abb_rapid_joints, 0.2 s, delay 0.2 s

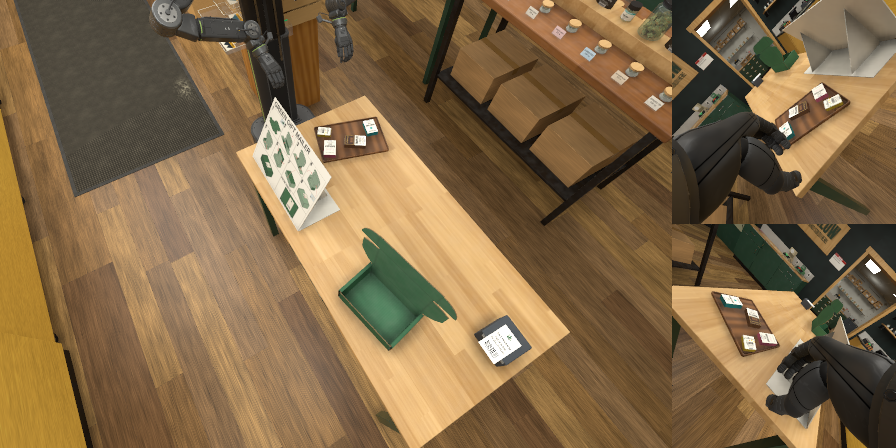R joints 72 59 -118 137 2 -65 95, 384 -156 201, 12 3 -99, 97 20 12, 31, tips 13 17 104, 18 61 106, 3 61 106, -10 62 102, -23 63 92. L joints 15 54 -53 136 7 -70 60, 385 148 200, 10 -4 -99, -97 20 -11, 31, tips 12 -17 104, 18 -61 105, 3 -61 105, -11 -62 102, -23 -64 92. Torso joints 911. Base. Camera 1496 -553 1219, -37 24 -90, 51 86 1
T_ROB_R: MoveAbsJ [71.9,59.3,-117.6,137.0,2.4,-65.5,95.4], vmax, fine, tool0;
T_ROB_R: g_MoveTo 31.1;
T_ROB_R: Set_thumb [12.7,17.4,104.3];
T_ROB_R: Set_index [17.7,61.3,105.8];
T_ROB_R: Set_middle [3.4,60.9,105.7];
T_ROB_R: Set_ring [-10.0,61.7,102.4];
T_ROB_R: Set_little [-22.8,63.5,91.6];
T_ROB_L: MoveAbsJ [14.7,53.7,-53.2,136.3,6.5,-69.9,59.7], vmax, fine, tool0;
T_ROB_L: g_MoveTo 30.7;
T_ROB_L: Set_thumb [12.3,-17.4,104.0];
T_ROB_L: Set_index [17.7,-60.8,105.3];
T_ROB_L: Set_middle [2.9,-60.6,104.9];
T_ROB_L: Set_ring [-11.0,-61.9,102.5];
T_ROB_L: Set_little [-23.1,-63.6,91.8];
Set_torso [911.1];
Set_base [0.0,0.0,0.0];

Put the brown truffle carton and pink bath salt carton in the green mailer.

T_ROB_R: MoveAbsJ [72.1,59.0,-117.5,136.6,2.9,-65.4,95.3], vmax, fine, tool0;
T_ROB_R: g_MoveTo 31.4;
T_ROB_R: Set_thumb [12.8,16.9,104.4];
T_ROB_R: Set_index [18.6,60.9,105.7];
T_ROB_R: Set_middle [3.5,60.9,105.6];
T_ROB_R: Set_little [-22.8,63.3,91.6];
T_ROB_L: MoveAbsJ [14.9,53.7,-53.1,135.9,6.9,-69.5,59.6], vmax, fine, tool0;
T_ROB_L: g_MoveTo 30.6;
T_ROB_L: Set_thumb [12.8,-16.9,104.1];
T_ROB_L: Set_index [17.7,-60.8,105.4];
T_ROB_L: Set_middle [3.0,-60.1,104.7];
T_ROB_L: Set_ring [-11.0,-61.9,102.4];
T_ROB_L: Set_little [-23.4,-63.9,91.8];
Set_base [6.8,9.7,-0.4];
